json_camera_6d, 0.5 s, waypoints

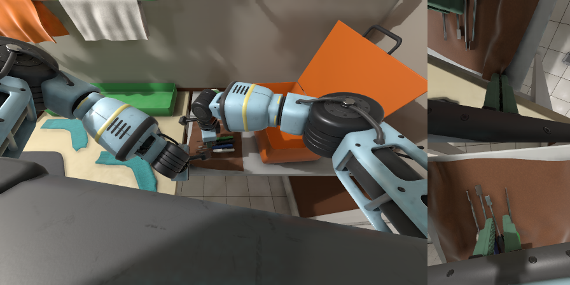R -21 1 601, 1 54 84, -16 -83 54, 15. L -106 85 551, -1 21 98, 2 98 -21, 2. Base. Head 9 57. Camera 1307, 0 -54 -84
{"right": {"position": [-0.021, 0.001, 0.601], "rotation": [-0.988, 0.136, -0.079, -0.157, -0.830, 0.535], "gripper": 0.015}, "left": {"position": [-0.106, 0.085, 0.551], "rotation": [1.000, -0.014, 0.010, 0.015, 0.978, -0.206], "gripper": 0.002}, "base": [0.000, 0.000, 0.000], "head": [0.162, 0.999]}

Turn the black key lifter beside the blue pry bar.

{"right": {"position": [-0.022, 0.004, 0.600], "rotation": [-0.986, 0.143, -0.084, -0.165, -0.829, 0.534], "gripper": 0.015}, "left": {"position": [-0.106, 0.085, 0.551], "rotation": [1.000, -0.014, 0.010, 0.015, 0.979, -0.205], "gripper": 0.000}, "base": [0.000, 0.000, 0.000], "head": [0.161, 0.999]}
